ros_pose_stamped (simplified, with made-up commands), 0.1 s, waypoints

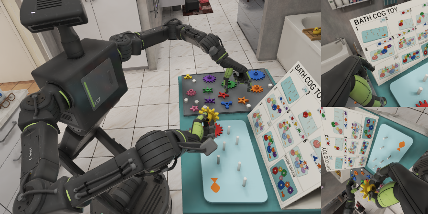R 536 -67 296, -8 100 3, 34 6 -94, 12, tips 16 34 123, 24 61 125, 6 61 124, -10 43 56, -22 42 51. L 544 293 144, 20 -39 -90, -95 -29 -9, 49, tips 15 -3 124, 15 -90 125, 6 -44 74, -10 -40 66, -21 -39 59. Base. Camera 685 -500 738, -43 64 -64, 88 46 -12
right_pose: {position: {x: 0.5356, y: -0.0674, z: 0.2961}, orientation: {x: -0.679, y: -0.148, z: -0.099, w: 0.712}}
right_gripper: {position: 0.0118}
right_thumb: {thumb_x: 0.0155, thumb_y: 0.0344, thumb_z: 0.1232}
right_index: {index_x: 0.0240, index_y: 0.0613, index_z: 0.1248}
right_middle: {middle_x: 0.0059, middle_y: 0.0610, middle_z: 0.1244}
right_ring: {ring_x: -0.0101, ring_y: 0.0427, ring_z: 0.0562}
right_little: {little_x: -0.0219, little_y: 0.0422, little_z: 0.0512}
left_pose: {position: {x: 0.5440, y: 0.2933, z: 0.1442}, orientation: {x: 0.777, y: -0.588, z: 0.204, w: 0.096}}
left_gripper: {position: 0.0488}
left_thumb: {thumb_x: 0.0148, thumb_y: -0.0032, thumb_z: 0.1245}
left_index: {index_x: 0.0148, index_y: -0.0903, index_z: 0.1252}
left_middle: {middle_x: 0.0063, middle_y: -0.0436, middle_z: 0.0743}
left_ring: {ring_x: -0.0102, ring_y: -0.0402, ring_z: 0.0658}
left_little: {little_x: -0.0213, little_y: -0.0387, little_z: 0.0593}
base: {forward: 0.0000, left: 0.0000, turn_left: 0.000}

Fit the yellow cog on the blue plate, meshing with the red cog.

right_pose: {position: {x: 0.5352, y: -0.0678, z: 0.2971}, orientation: {x: -0.682, y: -0.146, z: -0.100, w: 0.710}}
right_gripper: {position: 0.0000}
right_thumb: {thumb_x: 0.0186, thumb_y: 0.0536, thumb_z: 0.1161}
right_index: {index_x: 0.0217, index_y: 0.0490, index_z: 0.1202}
right_middle: {middle_x: 0.0059, middle_y: 0.0524, middle_z: 0.1205}
right_ring: {ring_x: -0.0106, ring_y: 0.0422, ring_z: 0.0558}
right_little: {little_x: -0.0213, little_y: 0.0414, little_z: 0.0515}
left_pose: {position: {x: 0.4721, y: 0.4481, z: 0.1224}, orientation: {x: 0.853, y: -0.520, z: 0.032, w: 0.009}}
left_thumb: {thumb_x: 0.0151, thumb_y: -0.0019, thumb_z: 0.1241}
left_middle: {middle_x: 0.0063, middle_y: -0.0436, middle_z: 0.0739}
left_ring: {ring_x: -0.0102, ring_y: -0.0407, ring_z: 0.0651}
left_little: {little_x: -0.0210, little_y: -0.0388, little_z: 0.0593}
base: {forward: 0.0000, left: -0.0003, turn_left: 0.000}
